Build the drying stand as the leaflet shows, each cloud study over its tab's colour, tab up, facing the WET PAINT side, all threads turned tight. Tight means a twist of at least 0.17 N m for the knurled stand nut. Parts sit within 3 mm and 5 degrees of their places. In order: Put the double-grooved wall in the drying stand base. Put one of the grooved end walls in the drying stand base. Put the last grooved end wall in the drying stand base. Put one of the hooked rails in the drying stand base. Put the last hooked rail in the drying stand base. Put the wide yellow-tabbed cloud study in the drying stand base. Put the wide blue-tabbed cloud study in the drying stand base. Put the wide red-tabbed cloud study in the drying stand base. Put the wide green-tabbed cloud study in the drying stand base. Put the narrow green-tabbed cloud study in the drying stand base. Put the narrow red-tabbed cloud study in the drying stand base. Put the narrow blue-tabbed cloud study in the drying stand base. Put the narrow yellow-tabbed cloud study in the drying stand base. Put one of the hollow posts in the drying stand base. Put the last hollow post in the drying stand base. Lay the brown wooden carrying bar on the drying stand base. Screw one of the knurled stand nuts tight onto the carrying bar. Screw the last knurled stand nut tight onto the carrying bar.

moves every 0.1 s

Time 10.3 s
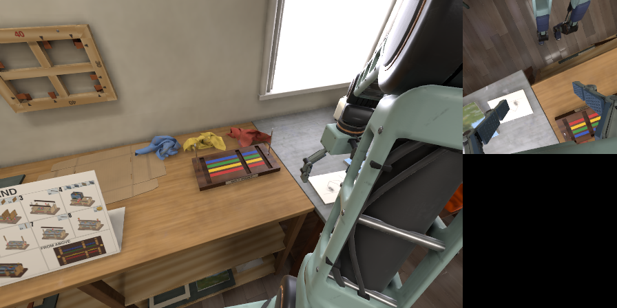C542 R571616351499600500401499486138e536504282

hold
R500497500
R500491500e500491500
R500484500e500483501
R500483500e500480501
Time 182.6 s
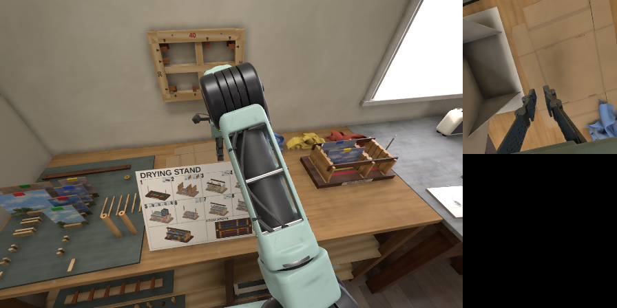C542 R486640405500600497484503599020e500537326

B500540500
B500540500
B500540500
B500540500
B500541500
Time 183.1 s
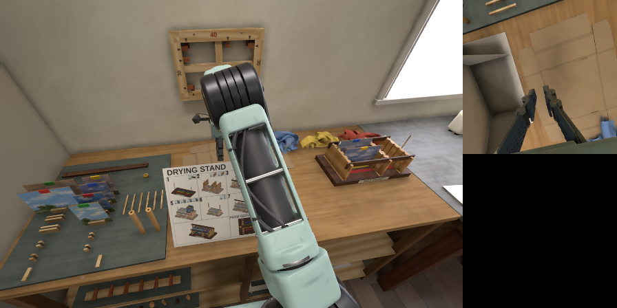C542 R486640405500600497484503599020e500537326

B500541500
B500541500
B500541500
B500540500
B500540500
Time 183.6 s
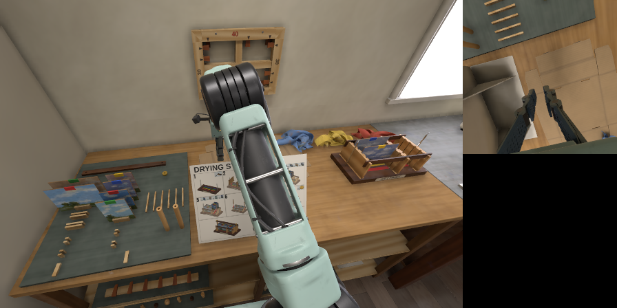C542 R486640405500600497484503599020e500537326

B500540500
B500540500
B499539501
B499537501
B500536500
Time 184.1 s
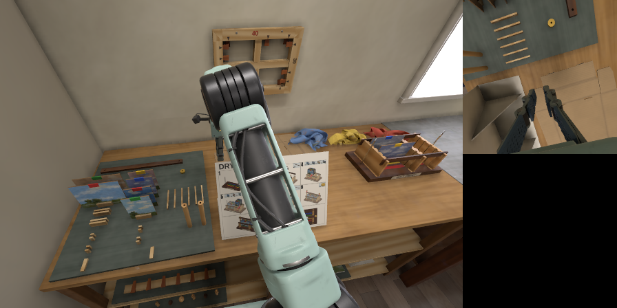C542 R486640405500600497484502599020e500537326

B500536500
B500536500
B500534500
B500533500
B500531500
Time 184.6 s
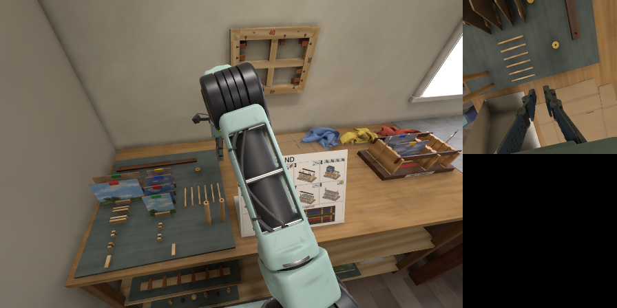C542 R486640405500600497484503599020e498537326

B500530500
B500529500
B500527500
B500525500
B500524500
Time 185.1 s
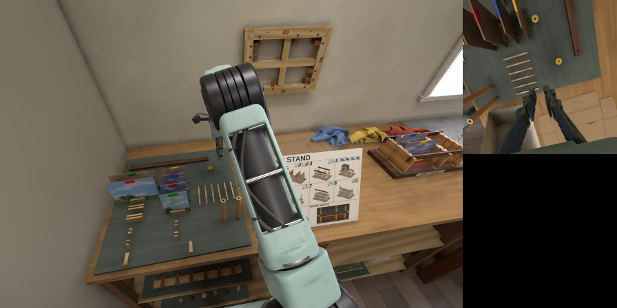C542 R486640405500600497484503599020e500537326

B500522500
B500520500
B500518500
B500517500
B500515500
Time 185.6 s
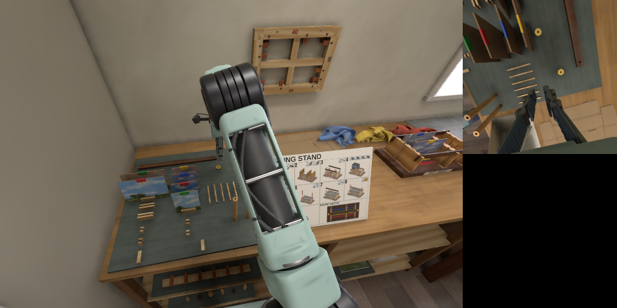C542 R486640405500600497484503599020e499537326

B500512500
B500510500
B500509500
B500507500
B500504500
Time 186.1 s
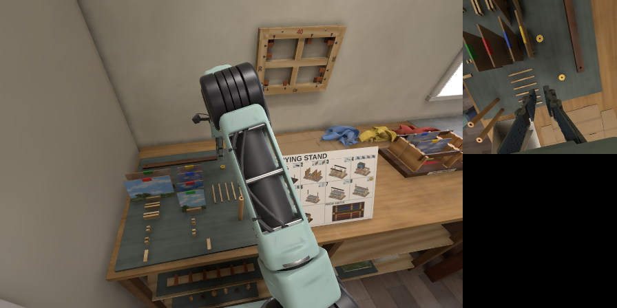C542 R486640405500600497484503599020e499537326

hold
hold
hold
hold
R483500494
R465501489
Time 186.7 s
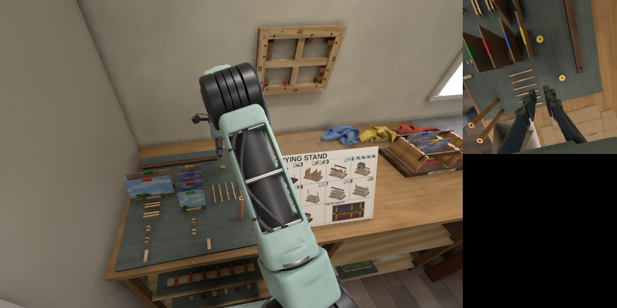C542 R483640404500600497484503599020e497537325

R452501485
R450501483499500500500
R450501483
R449501483499499500500
R447500483
